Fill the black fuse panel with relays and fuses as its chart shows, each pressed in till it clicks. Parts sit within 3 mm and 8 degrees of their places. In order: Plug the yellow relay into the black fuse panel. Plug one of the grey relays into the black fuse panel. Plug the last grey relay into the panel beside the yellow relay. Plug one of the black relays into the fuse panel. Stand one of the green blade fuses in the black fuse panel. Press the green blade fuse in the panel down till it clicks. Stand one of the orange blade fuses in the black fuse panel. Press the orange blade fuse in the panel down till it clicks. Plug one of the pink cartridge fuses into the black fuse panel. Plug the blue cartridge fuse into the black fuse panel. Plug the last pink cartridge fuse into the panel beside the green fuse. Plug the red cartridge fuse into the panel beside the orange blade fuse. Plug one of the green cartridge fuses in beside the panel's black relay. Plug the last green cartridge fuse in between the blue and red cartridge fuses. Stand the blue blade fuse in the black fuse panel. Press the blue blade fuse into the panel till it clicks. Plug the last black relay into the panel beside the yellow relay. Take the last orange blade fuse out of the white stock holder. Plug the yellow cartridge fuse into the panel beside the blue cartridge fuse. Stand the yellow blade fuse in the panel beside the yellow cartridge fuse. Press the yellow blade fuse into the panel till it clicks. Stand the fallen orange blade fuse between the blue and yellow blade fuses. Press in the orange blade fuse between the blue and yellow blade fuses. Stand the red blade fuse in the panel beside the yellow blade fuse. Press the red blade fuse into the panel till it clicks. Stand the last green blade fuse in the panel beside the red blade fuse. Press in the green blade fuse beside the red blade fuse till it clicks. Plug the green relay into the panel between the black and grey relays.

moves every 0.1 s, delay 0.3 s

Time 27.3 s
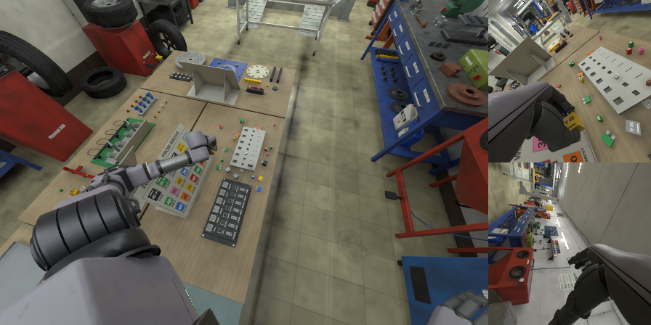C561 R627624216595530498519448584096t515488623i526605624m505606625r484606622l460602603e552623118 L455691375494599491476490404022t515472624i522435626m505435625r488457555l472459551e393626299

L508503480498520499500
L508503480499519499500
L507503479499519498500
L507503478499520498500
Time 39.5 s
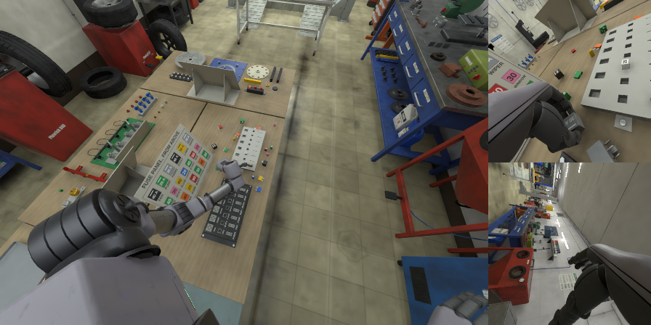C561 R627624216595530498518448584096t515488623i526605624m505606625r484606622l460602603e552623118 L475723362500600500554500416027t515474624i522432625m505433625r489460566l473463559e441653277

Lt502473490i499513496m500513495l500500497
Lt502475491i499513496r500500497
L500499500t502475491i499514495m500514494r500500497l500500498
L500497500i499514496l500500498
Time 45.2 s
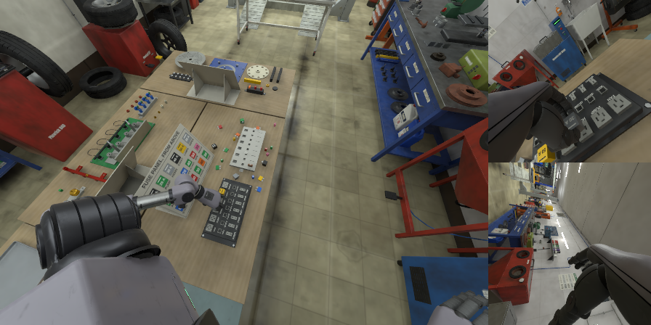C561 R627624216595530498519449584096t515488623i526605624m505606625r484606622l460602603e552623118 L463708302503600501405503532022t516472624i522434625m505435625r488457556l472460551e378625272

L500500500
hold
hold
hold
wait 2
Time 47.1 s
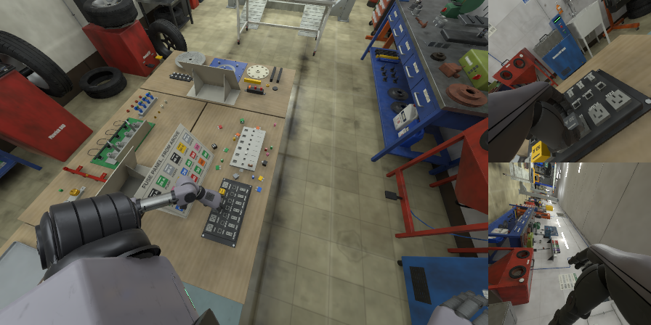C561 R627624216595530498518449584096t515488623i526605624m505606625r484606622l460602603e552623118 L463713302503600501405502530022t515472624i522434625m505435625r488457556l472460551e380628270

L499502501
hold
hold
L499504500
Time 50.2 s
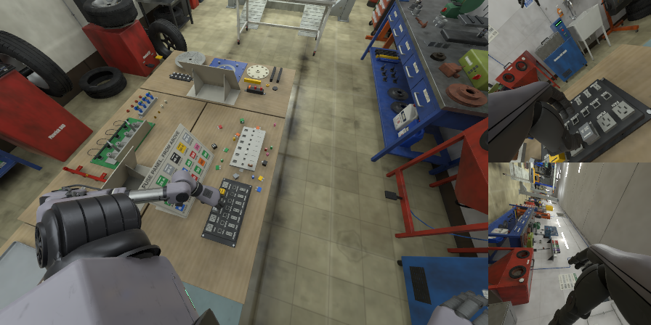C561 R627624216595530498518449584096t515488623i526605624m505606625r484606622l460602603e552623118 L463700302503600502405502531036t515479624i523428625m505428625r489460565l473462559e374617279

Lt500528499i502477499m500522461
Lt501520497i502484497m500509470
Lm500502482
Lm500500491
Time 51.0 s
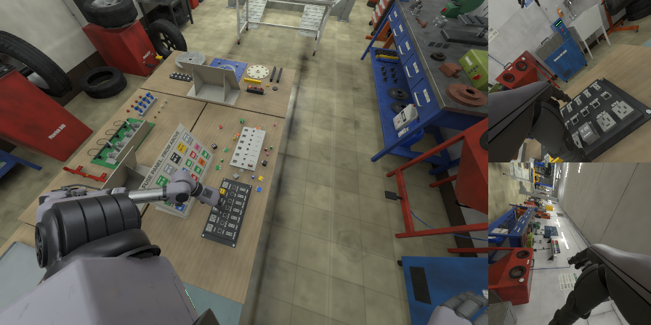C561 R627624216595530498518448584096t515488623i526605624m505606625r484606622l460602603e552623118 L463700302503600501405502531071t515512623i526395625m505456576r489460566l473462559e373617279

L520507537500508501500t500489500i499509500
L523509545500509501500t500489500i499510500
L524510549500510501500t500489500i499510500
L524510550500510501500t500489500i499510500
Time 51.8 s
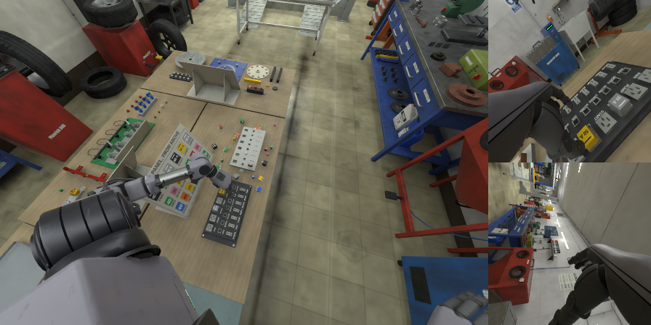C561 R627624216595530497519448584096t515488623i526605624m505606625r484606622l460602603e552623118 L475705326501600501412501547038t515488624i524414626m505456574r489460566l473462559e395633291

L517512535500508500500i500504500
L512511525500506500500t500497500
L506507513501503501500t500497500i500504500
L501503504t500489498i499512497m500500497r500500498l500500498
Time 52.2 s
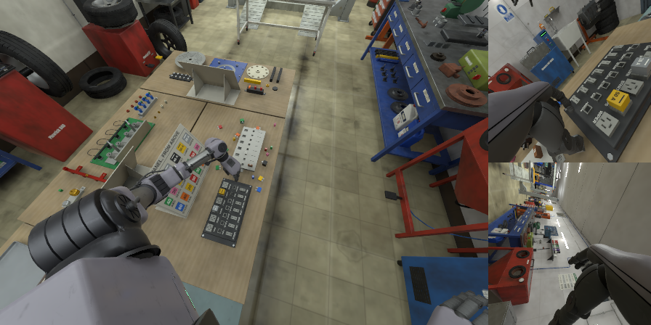C561 R627624216595530497519448584096t515488623i526605624m505606625r484606622l460602603e552623118 L485710347502600498420503560028t515483624i523424626m505456574r489460566l473462559e422641302

Lt500499500i500499500m500500499r500500501l500500501
Li501496501m500500501r500500501l500500501
Lr500500501
hold
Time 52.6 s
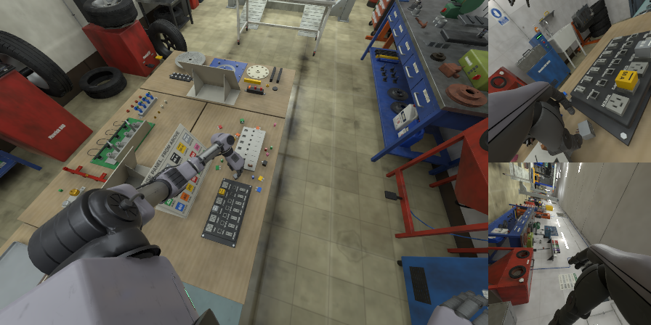C561 R627624216595530498519448584096t515488623i526605624m505606625r484606622l460602603e552623118 L488713353502600498424503565019t515478624i522432625m505456574r489460566l473462559e434640306

hold
L500509500499501500500
L500518500
L501522499
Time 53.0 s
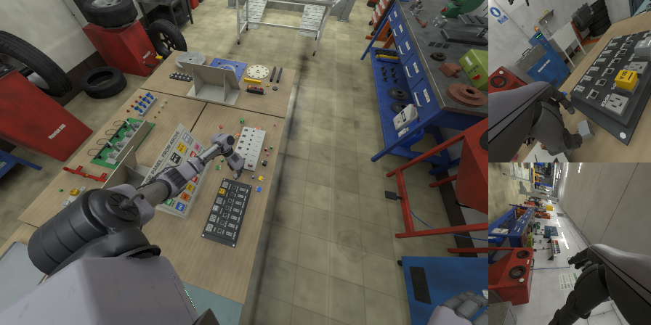C561 R627624216595530498518449584096t515488623i526605624m505606625r484606622l460602603e552623118 L488713353502600499424502564023t515480624i523428626m505456574r489460566l473462560e433640306

L501521500
L500518500
L501513500
L500509500
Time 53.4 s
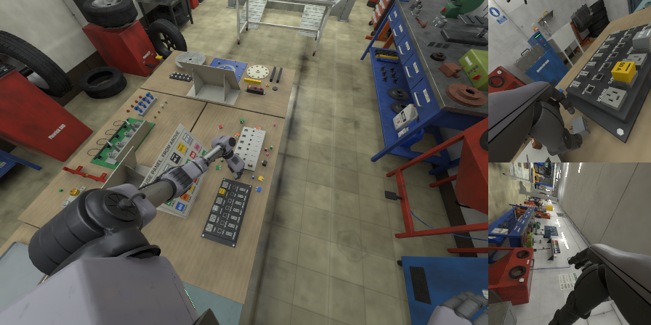C561 R627624216595530498519449584096t515488623i526605624m505606625r484606622l460602603e552623118 L488721353502600497424503565023t515480624i523428626m505456574r489460566l473462560e439640307

L499505500
L500502500
L500501500
hold
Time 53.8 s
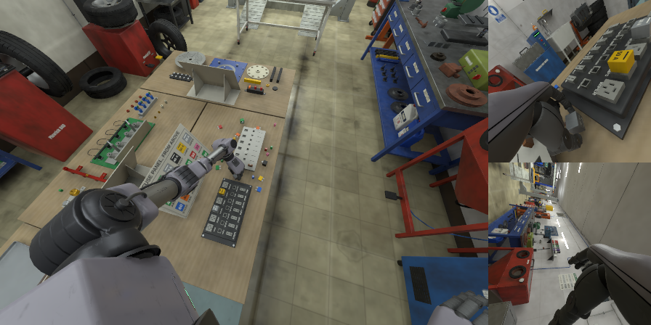C561 R627624216595530498519448584096t515488623i526605624m505606625r484606622l460602603e552623118 L488726353502600497424503565023t515480624i523428626m505456574r489460566l473462560e444639308

Lt500498500i500503500
Lt500495500i500506500
Lt500495500i500506500
Lt500496500i500507500
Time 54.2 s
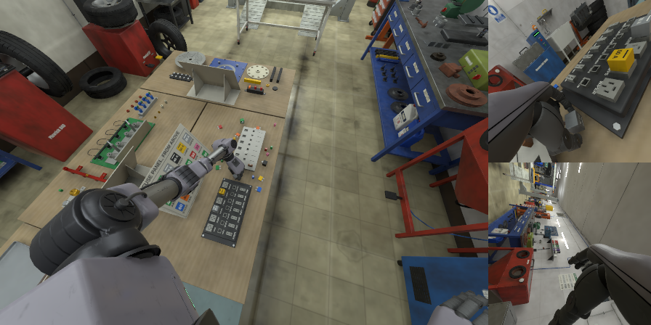C561 R627624216595530498518448584096t515488623i526605624m505606625r484606622l460602603e552623118 L488726353502600498424503565023t515480624i523428626m505456574r489460566l473462560e445639308

Lt500496500i500507499
Lt500501500i500502499
Lt500496499i499505498m500500499r500500499l500500499
Lt501491498i499509498m500500497r500500497l500500498
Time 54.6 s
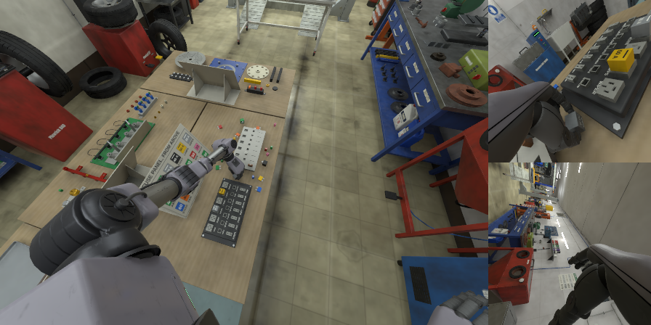C561 R627624216595530498518448584096t515488623i526605624m505606625r484606622l460602603e552623118 L488726353502600498424503565014t515475624i522435626m505456574r489460566l473462560e445639308

Lt501487497i499511497l500500497
L500499500m500500497r500500497
L500497500t502487497i499512496m500500497r500500497l500500498
L500493500m500500497r500500497l500500498
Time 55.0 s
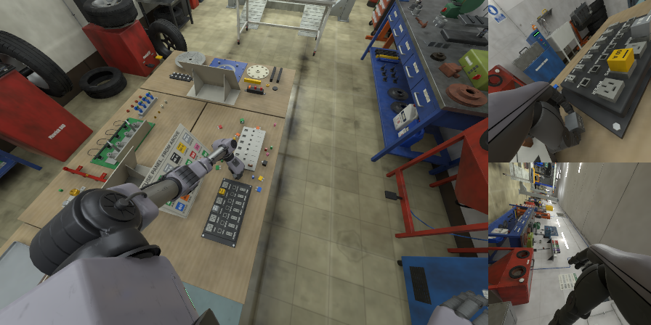C561 R627624216595530498518449584096t515488623i526605624m505606625r484606622l460602603e552623118 L488726353502600498424503565013t515475624i522437626m505456572r489460564l473462558e445639308

L500489500m500500497r500500497l500500498
L500484501
L499481500m500500497r500499497l500499498
L500480500
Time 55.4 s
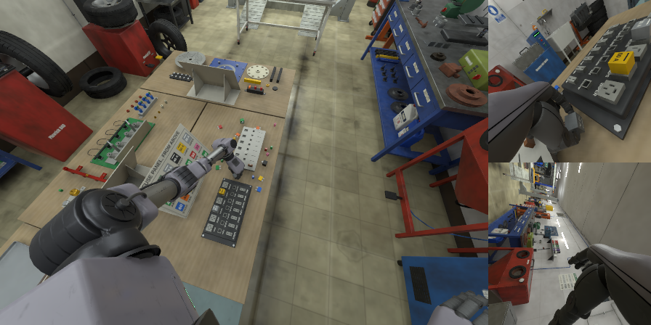C561 R627624216595530498518448584096t515488623i526605624m505606625r484606622l460602603e552623118 L488724353502600498424503565013t514474624i522437626m505456569r489460561l473462555e443639308

L500484499t503488497m500500497r500499498l500499498
L500490500
Lm500499498r500499499l500499498
hold
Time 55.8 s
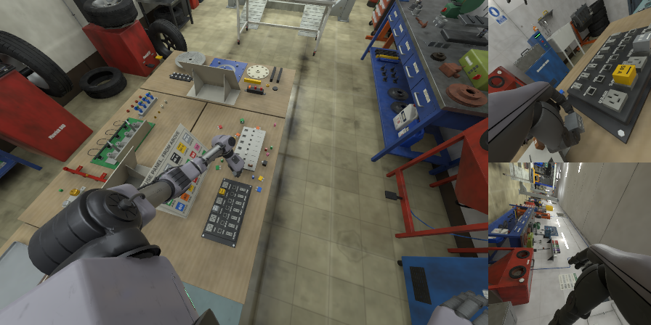C561 R627624216595530498518449584096t515488623i526605624m505606625r484606622l460602603e552623118 L488716353502600498424502565013t514474624i522437626m505456565r488459557l473461553e437640306

hold
hold
L499501502500496500500t503486497i499513496r500499499l500499500
L498502503500491500500t503485496i499514495
L496503504500487500500
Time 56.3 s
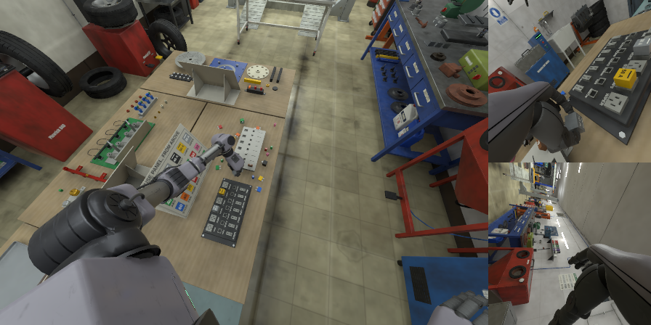C561 R627624216595530498518449584096t515488623i526605624m505606625r484606622l460602603e552623118 L488715353502600498424503565013t514474624i522437626m505455563r488458556l472460551e435640306

L494503505500484500500
L494503506500482500500
L494504506500482501500
L494505506500482500500
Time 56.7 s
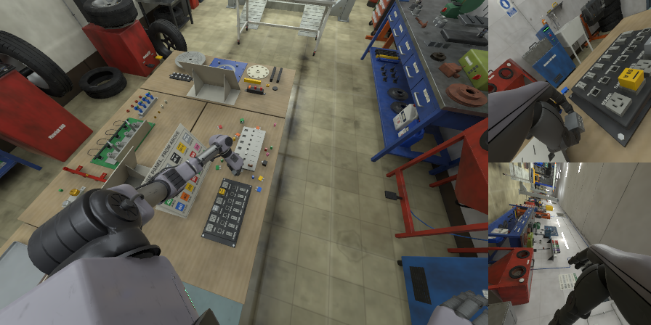C561 R627624216595530498518448584096t515488623i526605624m505606625r484606622l460602603e552623118 L487716354502600498416503554013t515474624i522437626m505455563r488457555l472460551e432640306

L494506506500482500500
L494508505500483500500
L496510504500486500500
L498513503500492500500
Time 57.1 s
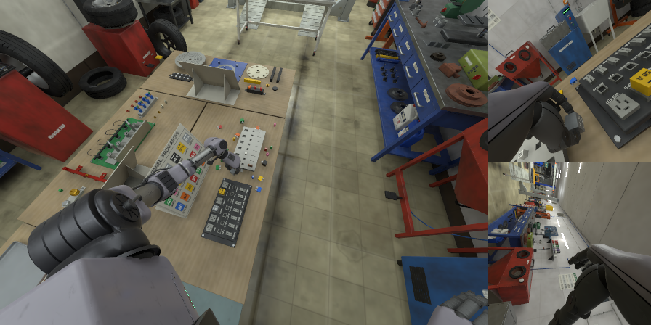C561 R627624216595530498518448584096t515488623i526605624m505606625r484606622l460602603e552623118 L484718357502600498405502530013t515474624i522437626m505455563r488457555l472460551e425640304

L499515501
L500514500
L500511500
L501505500
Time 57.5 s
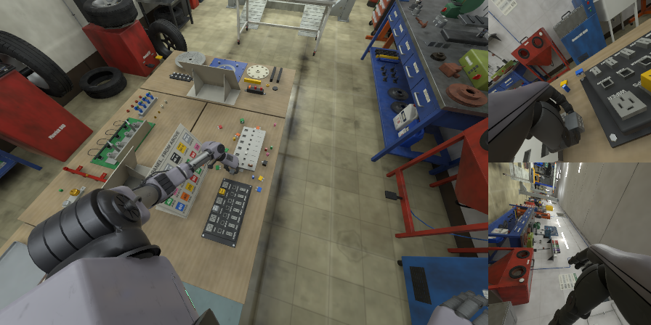C561 R627624216595530498519449584096t515488623i526605624m505606625r484606622l460602603e552623118 L483722358502600497401502514013t515474624i522437626m505455563r488457555l472460551e423641302

L500502500
hold
hold
hold
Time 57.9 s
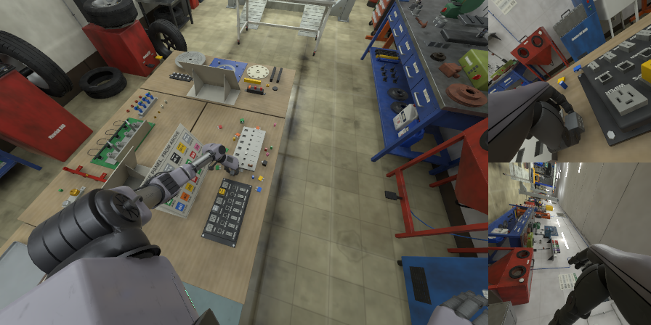C561 R627624216595530498519448584096t515488623i526605624m505606625r484606622l460602603e552623118 L483726358502600498401502514013t515474624i522437626m505455563r488457555l472460551e426642302

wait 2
Lt502493499i500507498
Lt500501500i500501500
Li500499500
hold
Lt500500499i500499500
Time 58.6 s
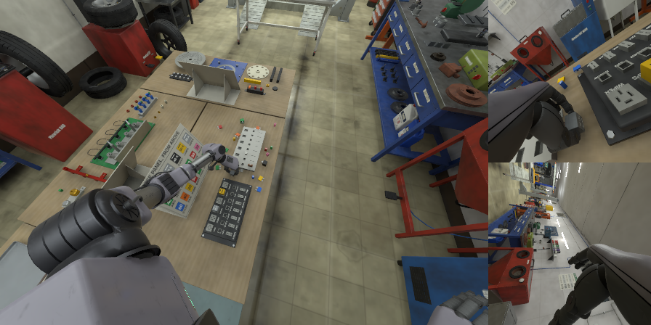C561 R627624216595530498518448584096t515488623i526605624m505606625r484606622l460602603e552623118 L483726358502600498401502514013t515474624i522436626m505455563r488457555l472460551e426642302

Lt500501500i500499500
Lt500505500i500495500m500500501r500500501
Lt501506501i501493500m500501505r500502505l500502504
Lt501504501m500500506r500501505l500501504
Lt500501500m500500506r500501505l500501504
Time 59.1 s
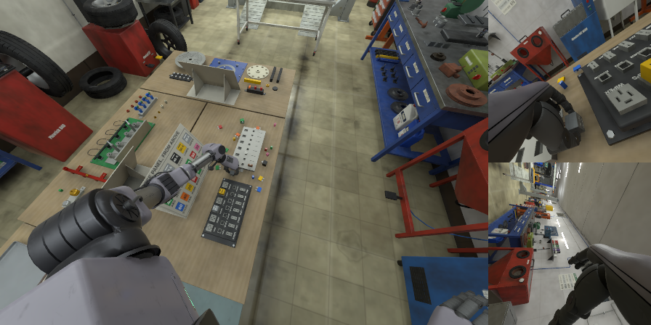C561 R627624216595530498518448584096t515488623i526605624m505606625r484606622l460602603e552623118 L483726359502600498401502514016t514476624i522434626m505455563r488457555l472460551e426642302

Lt500499500m500500506r500501505l500501504
Lr500501505l500501504
Lt500499500l500501503
Lm500500501
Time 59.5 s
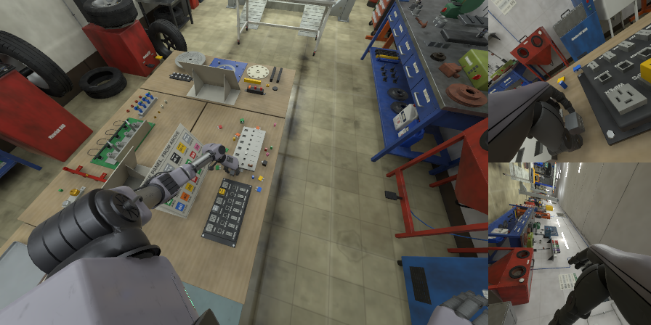C561 R627624216595530498518448584096t515488623i526605624m505606625r484606622l460602603e552623118 L483726359502600498401502514025t515481625i523428626m505456569r488458561l473461555e426642302

hold
L500499500
L500493500
L500483500
L500472500
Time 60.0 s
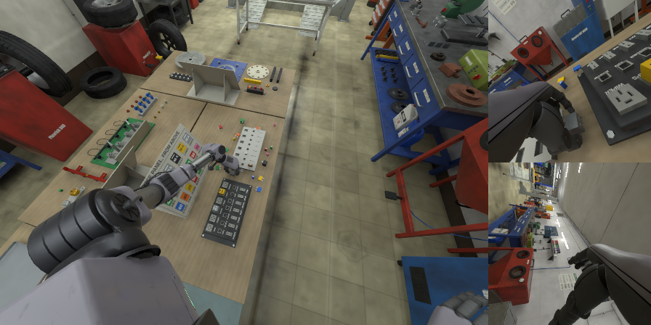C561 R627624216595530498518448584096t515488623i526605624m505606625r484606622l460602603e552623118 L483726358502600498401502514023t515480625i523427626m505456574r489459566l473462559e426642302

L500462500
L500455500
L500453500
L500454500
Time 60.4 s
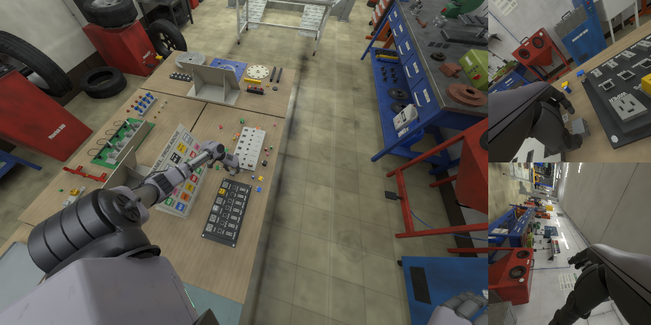C561 R627624216595530498518448584096t515488623i526605624m505606625r484606622l460602603e552623118 L483717358501600498401502514023t515480625i523427626m505456574r489459566l473462559e421641301

L500460500
L500471500
hold
L500498500
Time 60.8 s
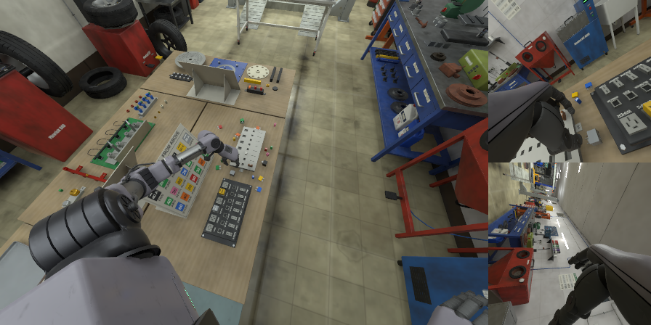C561 R627624216595530498518448584096t515488623i526605624m505606625r484606622l460602603e552623117 L483698358501600498401501514023t515480625i523427626m505456574r489459566l473462559e409634304

hold
hold
L500500500 B498500504
B494497517
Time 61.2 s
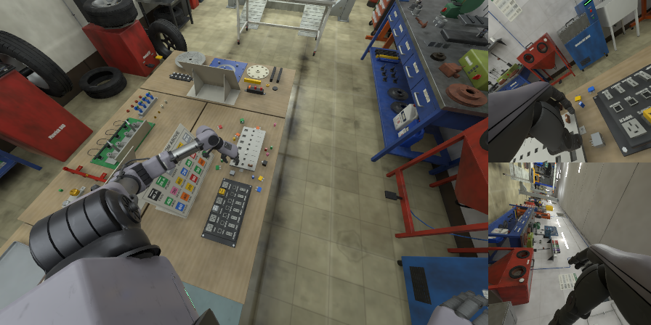C561 R627624216595530498518449584096t515488623i526605624m505606625r484606622l460602603e552623118 L483693358501600498401502514023t515480625i523427626m505456574r489459566l473462559e405630307

B488493535
B482490552
B478488562
B477488565
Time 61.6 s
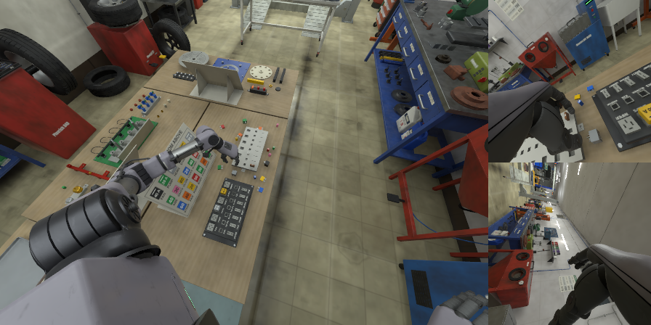C561 R626623218595530499517448584096t515488623i526605624m505606625r484606622l460602603e551622117 L479692358502600498401502512023t515480625i523427626m505456574r489459566l473462559e404629306

B478488562
B482490551
B488493534
B495497517
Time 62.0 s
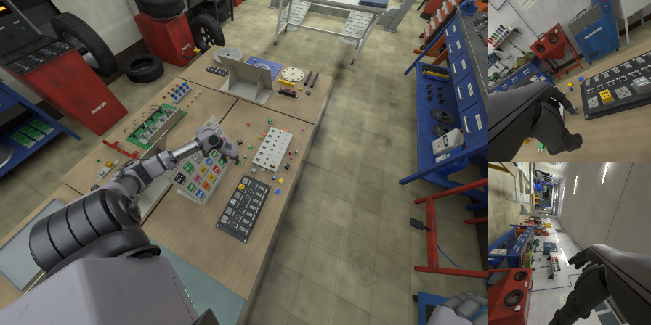C561 R626623217595530499517449584096t515488623i526605624m505606625r484606622l460602603e551622117 L479692357502600498401502512023t515480625i523427626m505456574r489459566l473462559e405629307

hold
hold
hold
hold
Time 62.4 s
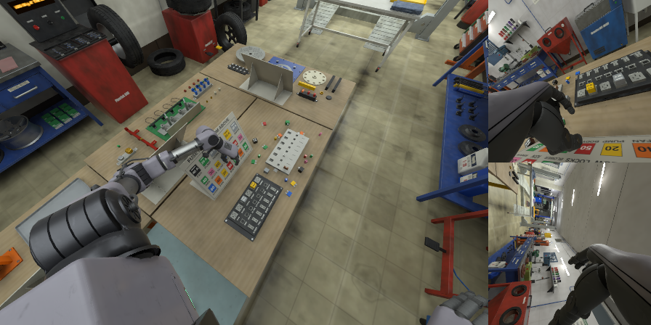C561 R624623220595530498518449584096t515488623i526605624m505606625r484606622l460602603e549622122 L479692362502600498401502513023t515480625i523427626m505456574r489459566l473462559e401629310

hold
L507503500503502498500
L515506500506503496500
L523509500509505494500
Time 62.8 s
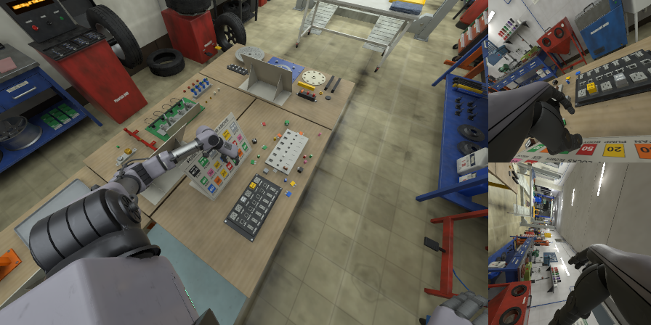C560 R632619217595530497519449584096t515488623i526605624m505606625r484606622l460602603e557618118 L488689359502600498401502514023t515480625i523427626m505456574r489459566l473462559e410625308

L528511501512506492500
L531513501513507491500
L532515500514507491500
L532515500514506491500
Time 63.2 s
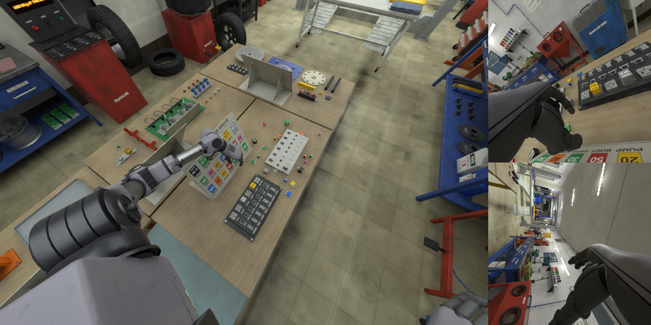C560 R632619217595530497519449584096t515488623i526605624m505606625r484606622l460602603e556618118 L495691360508599507402507520023t515480625i523427626m505456574r489459566l473462559e414630305

L532515499514506492500
L533514499514506492500
L534515499515506492500
L533515499515505492500
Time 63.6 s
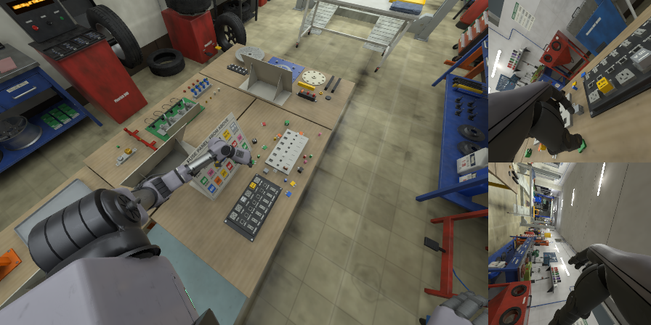C560 R632619217595530497519449584096t515488623i526605624m505606625r484606622l460602603e556618118 L507697361521595523406514530023t515480625i523427626m505456574r489459566l473462559e424637299

L534515498515505492500
L534514498515505493500
L532512498514504495500
L526510498511503496500
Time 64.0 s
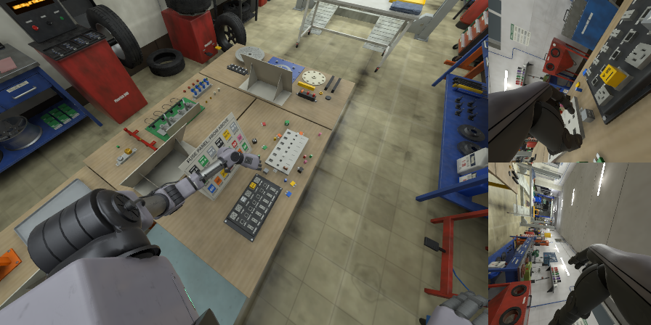C560 R632619217595530497519449584096t515488623i526605624m505606625r484606622l460602603e556618118 L524703361536584541411517542023t515480625i523427626m505456574r489459566l473462559e436643294

L518507498508502497500
L509503500
L503501500
hold
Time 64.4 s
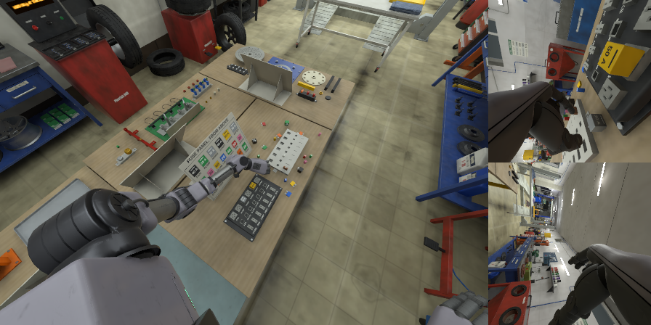C560 R632619217595530497519449584096t515488623i526605624m505606625r484606622l460602603e556618118 L535707361543573552414515550023t515480625i523427626m505456574r489459566l473462559e447644291

L499500500500500500500
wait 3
L500510500
L500520501500499500500
L500523501
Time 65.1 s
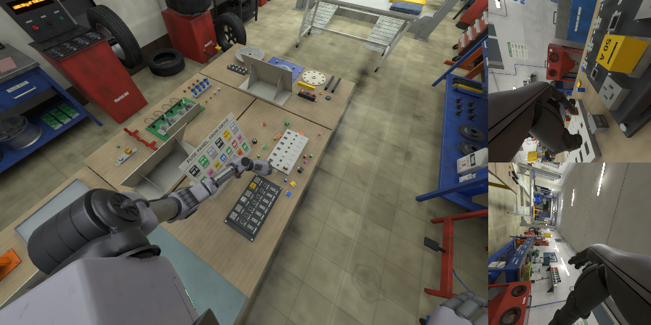C560 R632619217595530497519448584096t515488623i526605624m505606625r484606622l460602603e557618118 L538708361545571555415515551023t515480625i523427626m505456574r489459566l473462559e449645291

L500522500
L500518500
L500513500
L500508500
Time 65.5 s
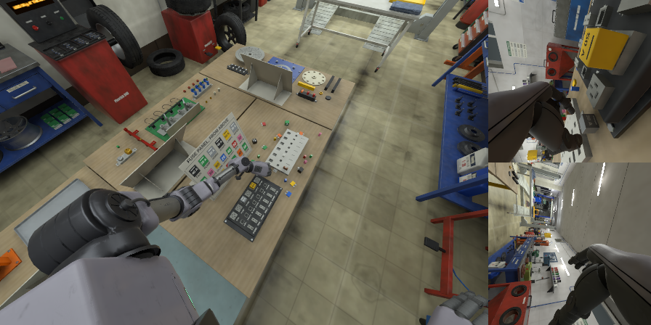C560 R632619217595530497519449584096t515488623i526605624m505606625r484606622l460602603e556618118 L538715361544571555415515550023t515480625i523427626m505456574r489459566l473462559e452644292

L500506500
L500503500
hold
hold
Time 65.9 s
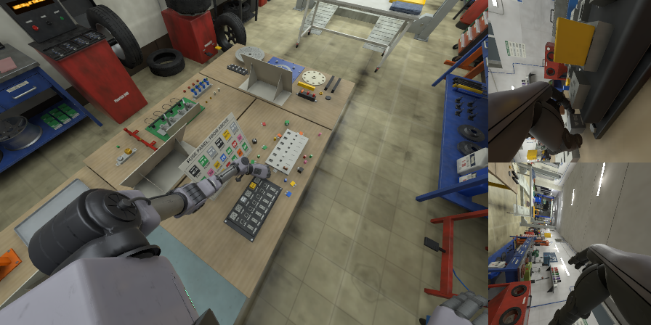C560 R632619217595530497519448584096t515488623i526605624m505606625r484606622l460602603e556618118 L538720361544571555415515550023t515480625i523427626m505456574r489459566l473462559e456642295

Lt500498500i500503500
Lt500495500i499506500
Lt500495500i499506500
Lt500495500i499506500
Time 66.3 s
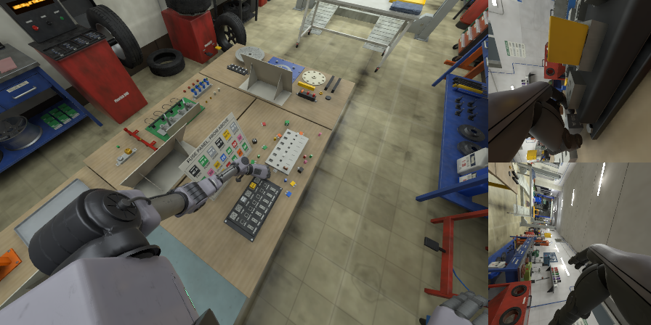C560 R632619217595530497519448584096t515488623i526605624m505606625r484606622l460602603e557618118 L538721361544571555415515550023t515480625i523427626m505456574r489459566l473462559e457642296

Lt500495500i499506500
Lt500498500i500502500
Lt501496499i500505498
Lt501492498i499509497m500500498r500500498l500500498
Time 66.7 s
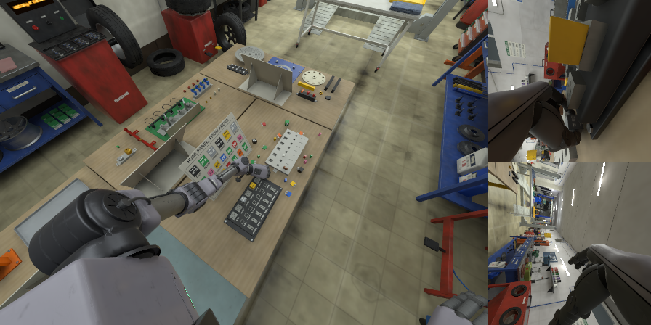C560 R632619217595530497519448584096t515488623i526605624m505606625r484606622l460602603e557618118 L538721361544571555415515550015t515475625i522434626m505456574r489459566l473462559e457642296

Lt501488497i499512496m500500497r500500497
L500498500m500500497l500500497
L500495500t502488497i499512496m500500497r500500497
L500486500m500500497r500500497l500500498
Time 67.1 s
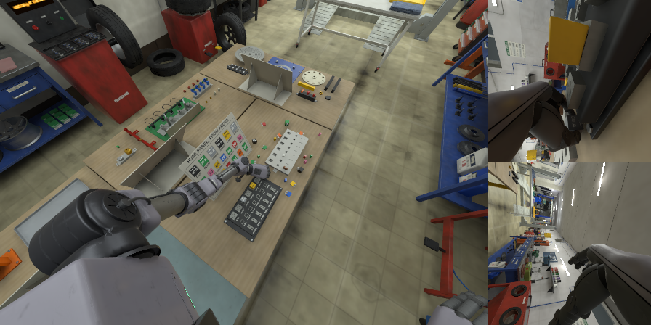C560 R632619217595530497519449584096t515488623i526605624m505606625r484606622l460602603e557618118 L538721361544571555415515550013t515474624i522436626m505456573r489459564l473462558e457642296

L500474500m500500497l500500498
L500460500m500500497r500499497l500500498
L500452500
L501447500m500500497r500499497l500499498
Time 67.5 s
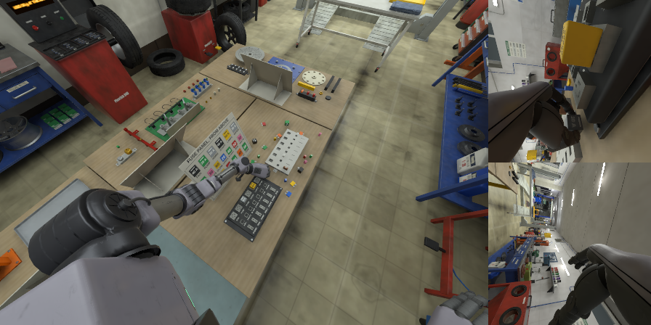C560 R632619217595530497519448584096t515488623i526605624m505606625r484606622l460602603e557618118 L538719361544571555415515550012t514473624i522436625m505456569r489459561l473462556e455643294

L501446500
L500452500
L500459501m500499498r500499499l500499499
L500478500
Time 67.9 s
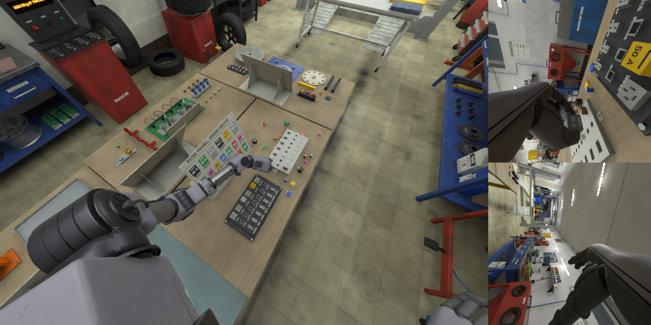C560 R632619217595530497519448584096t515488623i526605624m505606625r484606622l460602603e557618118 L538700361544571555415514550012t514473624i522436625m505456566r488458558l473462553e446645289

L501492500
hold
hold
hold
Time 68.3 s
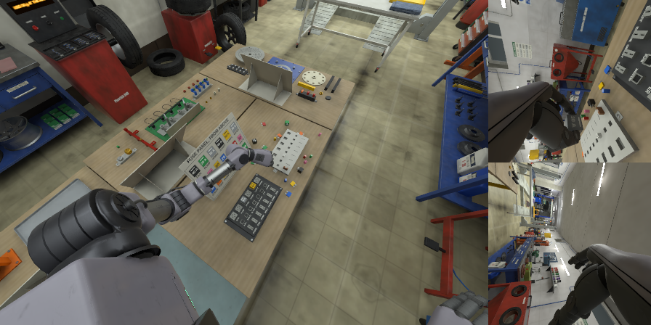C560 R632619217595530497519448584096t515488623i526605624m505606625r484606622l460602603e557618118 L538683361544571555415514550013t514473624i522436625m505455563r488457556l472461552e442645289

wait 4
B502501497
B508506490
L501500501 B517512479
B526518469
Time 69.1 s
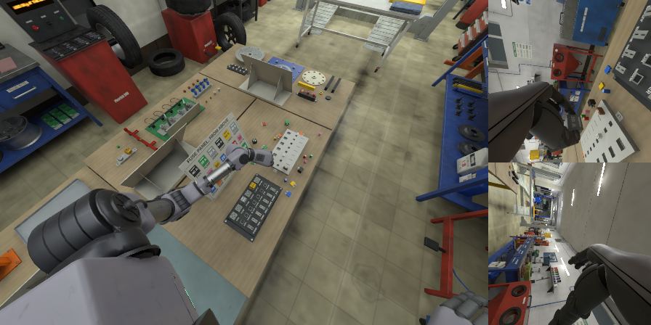C560 R632619217595530497519448584096t515488623i526605624m505606625r484606622l460602603e557618118 L538683361544571555415515550013t514473624i522436625m505455563r488457556l472461552e442645289

B536523458
B543527449
B549531442
B553533437
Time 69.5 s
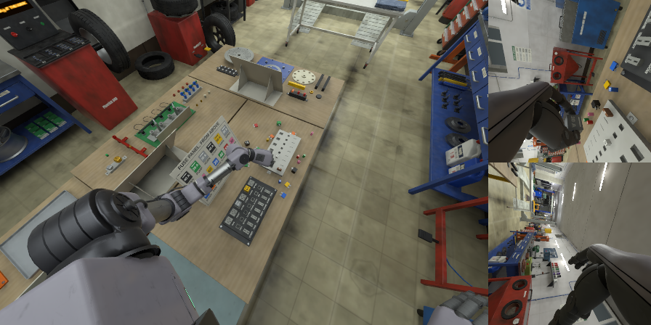C561 R628624215595530496520449583096t515488623i526605624m505606625r484606622l460602603e553623117 L536688361545571554415515551013t514473624i522436625m505455563r488457556l472461552e438650288

B557536431
B558536431
B559536430
B557535432
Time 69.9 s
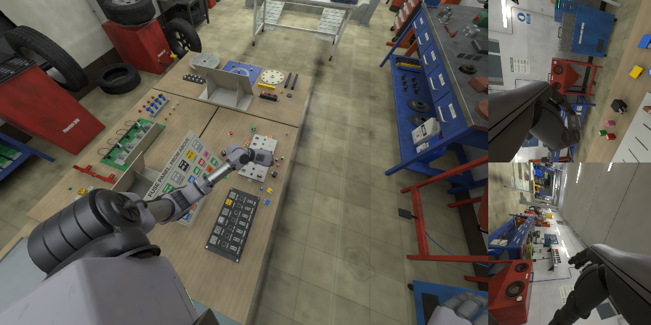C561 R629623215595530496520448583096t515488623i526605624m505606625r484606622l460602603e553621117 L538687361545571554416514552013t514473624i522436625m505455563r488457556l472461552e438649287

B555534434
B549531440
B544528446
B538524455
